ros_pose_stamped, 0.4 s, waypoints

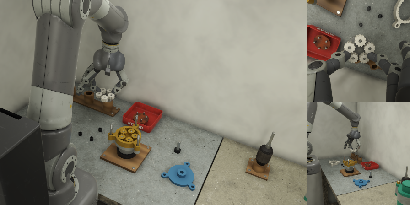R 511 102 163, -1 5 -100, -41 91 5, 37, tips 0 -31 174, 30 98 175, 0 29 177, -30 95 176. Camera -376 -415 853, 77 28 -58, 41 -90 11
pose: {position: {x: 0.5108, y: 0.1015, z: 0.1630}, orientation: {x: 0.212, y: -0.977, z: -0.027, w: 0.000}}
gripper: {position: 0.0366}
thumb: {thumb_x: 0.0000, thumb_y: -0.0307, thumb_z: 0.1744}
index: {index_x: 0.0303, index_y: 0.0979, index_z: 0.1752}
middle: {middle_x: 0.0000, middle_y: 0.0293, middle_z: 0.1768}
ring: {ring_x: -0.0303, ring_y: 0.0948, ring_z: 0.1762}

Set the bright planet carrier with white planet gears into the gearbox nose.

pose: {position: {x: 0.4486, y: 0.0034, z: 0.1791}, orientation: {x: 0.123, y: -0.992, z: -0.026, w: 0.001}}
gripper: {position: 0.0218}
thumb: {thumb_x: 0.0000, thumb_y: 0.0054, thumb_z: 0.1586}
index: {index_x: 0.0303, index_y: 0.0941, index_z: 0.1758}
middle: {middle_x: 0.0000, middle_y: -0.0229, middle_z: 0.1488}
ring: {ring_x: -0.0303, ring_y: 0.0950, ring_z: 0.1761}
